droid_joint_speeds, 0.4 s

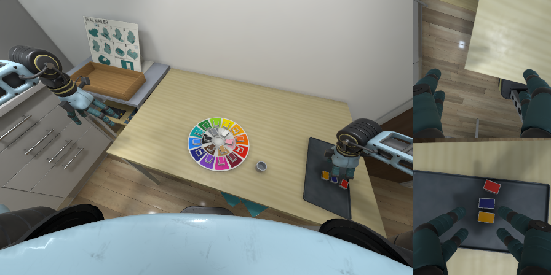R joints 72 91 -96 115 -119 85 46, 331 -502 83, -12 -40 -91, -96 27 0, 43, tips 19 -30 131, 19 30 131, -19 30 131, -19 -30 131. L joints 107 81 -108 98 -88 88 -73, 439 443 195, 0 0 -100, 0 -100 0, 112, tips 19 66 131, 19 -66 131, -19 -66 131, -19 66 131. Torso joints 678. Base. Camera 121 4 611, 52 3 -85, 5 -100 0

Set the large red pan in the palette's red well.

[-0.13, 0.15, -0.05, -0.39, 0.17, -0.21, 0.11, 0.61, 0.000, 0.000, 0.000, 0.000, 0.000, 0.000, 0.000, 0.000, 0.000, 0.000, 0.000, 0.000, 0.00, 0.00, 0.00, -0.01, 0.00, 0.00, 0.00, 0.00, 0.000, 0.000, 0.000, 0.000, 0.000, 0.000, 0.000, 0.000, 0.000, 0.000, 0.000, 0.000, 0.000, 0.000, 0.000, 0.000]
